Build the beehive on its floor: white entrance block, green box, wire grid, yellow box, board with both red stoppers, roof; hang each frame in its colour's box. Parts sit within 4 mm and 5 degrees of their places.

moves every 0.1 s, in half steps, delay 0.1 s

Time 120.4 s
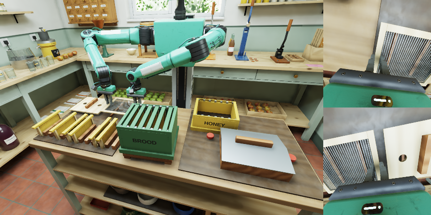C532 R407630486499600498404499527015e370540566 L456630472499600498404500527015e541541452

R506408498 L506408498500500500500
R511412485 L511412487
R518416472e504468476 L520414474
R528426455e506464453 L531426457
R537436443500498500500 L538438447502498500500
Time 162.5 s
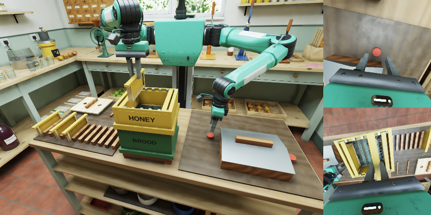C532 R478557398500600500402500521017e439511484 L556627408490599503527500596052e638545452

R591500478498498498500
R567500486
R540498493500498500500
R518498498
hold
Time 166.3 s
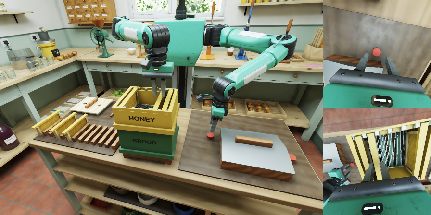C532 R493571396500600500402500520022e448519479 L556627408490599503527500596052e638545452

R430460522500502500500e453476518
R410488528
R402508528500502500500
R400518528500502500500
R400518528
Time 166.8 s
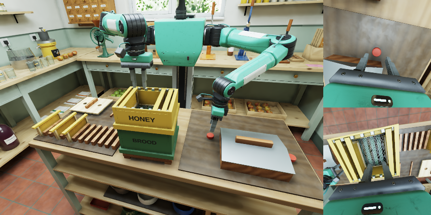C532 R469568402500600499402500521030e428515487 L556627408490599503527500596052e638545452

R402520530500502500500
R400522530
R402526530500502500500
R404534528
R408540526500502500500
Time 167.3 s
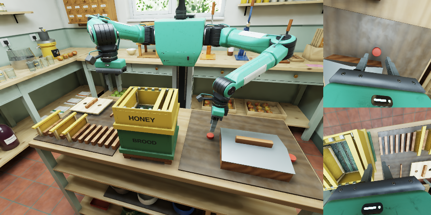C532 R442576409500600499403500523030e409519498 L556627408490599503527500596052e638545452

R412546525e458522528
R416552527
R416554525500502500500
R416554523
R414556525500502500500
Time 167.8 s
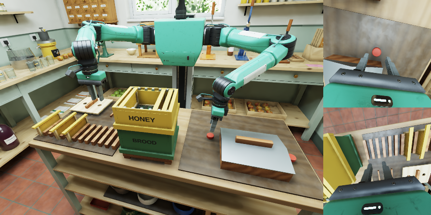C532 R418591415500600499403500524030e397526507 L556627408490599503527500596052e638545452

R416554525500502500500
R416554525500502500500
R416554525
R418554525
R418554525500502500500
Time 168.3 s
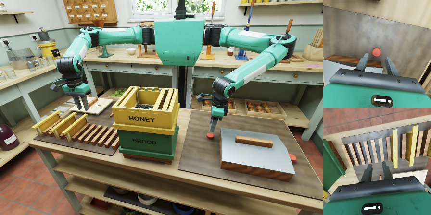C532 R394606422500600500403500526030e389535515 L556627408490599503527500596052e638545452

R420550523
R433542520
R457528514e502514498
R477512508
R492502505
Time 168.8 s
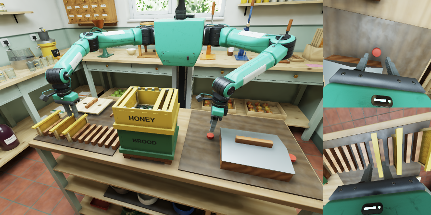C532 R379617426500600500404500526030e387540517 L555627408490599503527500596052e638545452

R498498502
R500498502
hold
hold
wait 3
R504496500
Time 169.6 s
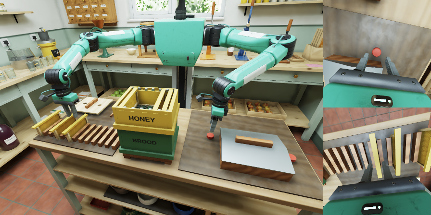C532 R378617426500600500404500526030e387540517 L556627408490599503527500596052e638545452

hold
hold
hold
R502514502
R502530502500502500500
